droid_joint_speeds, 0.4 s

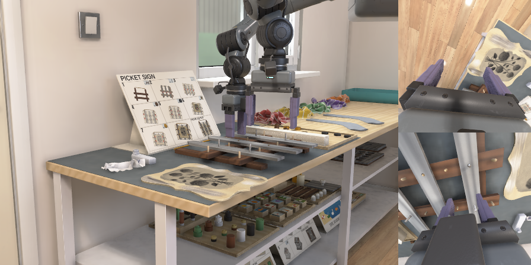R joints 72 10 -107 85 -68 -15 9, 416 -17 91, 0 1 -100, 43 90 0, 54. L joints 93 68 -125 135 -65 -21 51, 278 306 182, 0 0 -100, 98 -18 0, 94. Torso joints 593. Base. Camera 195 1369 354, 24 -95 -19, -97 -24 0

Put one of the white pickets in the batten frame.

[0.11, 0.73, -0.08, 0.81, 0.02, -0.13, 0.01, 0.43, 0.00, 0.01, 0.00, 0.00, 0.00, 0.00, -0.01, 0.00, 0.000, 0.000, 0.000, 0.000]
